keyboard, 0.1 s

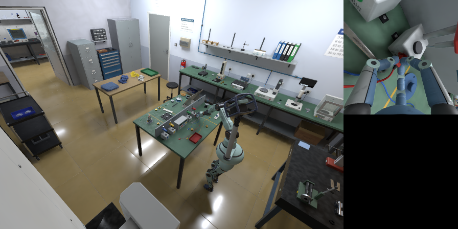R 487 1495 1962, -55 66 52, 36 -38 85, 7, tips 0 -13 145, 6 3 143, -12 8 145. Base. Camera 1551, 3 61 79, 100 -5 0

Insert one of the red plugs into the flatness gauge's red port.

> w1 x7 thumb 0 -6 2 middle -5 5 3
